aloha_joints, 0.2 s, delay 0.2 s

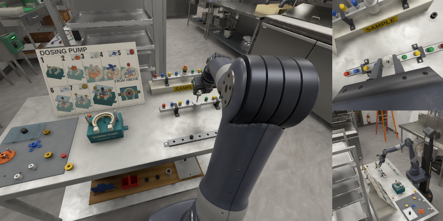R joints 22 21 83 14 49 152, 562 -161 110, 49 0 -87, -2 -100 -1, 30. Torso joints 372. Base. Camera 21 134 543, 71 -17 -69, -23 -97 0
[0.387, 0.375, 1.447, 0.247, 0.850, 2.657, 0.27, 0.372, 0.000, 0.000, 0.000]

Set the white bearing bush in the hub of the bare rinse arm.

[0.387, 0.404, 1.501, 0.267, 0.770, 2.629, 0.00, 0.372, 0.000, 0.000, 0.000]
